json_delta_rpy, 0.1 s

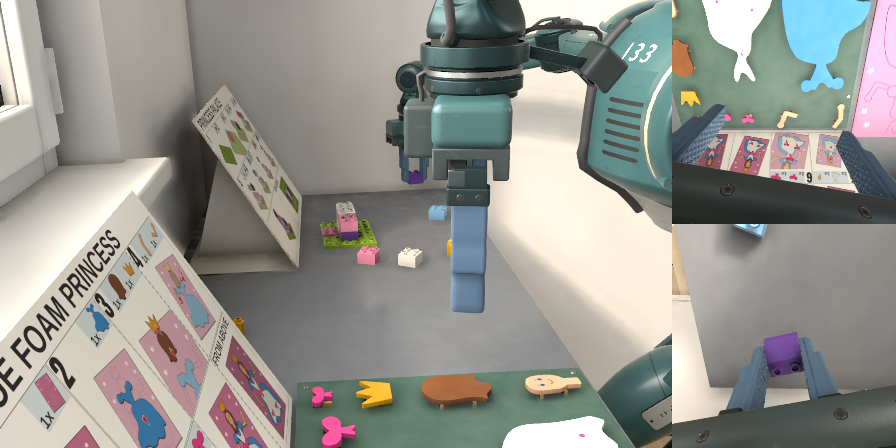R 421 -617 60, 0 -1 -100, 89 46 0, 31. L 287 383 269, 0 0 -100, 0 100 0, 110. Base. Camera 281 865 461, 20 -93 -32, -98 -19 -4

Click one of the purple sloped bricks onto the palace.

{"right": {"position": {"x": 7.0, "y": 19.9, "z": 2.7}, "rotation": {"roll": 0.0, "pitch": -0.1, "yaw": -1.0}, "grip": 0.00}}
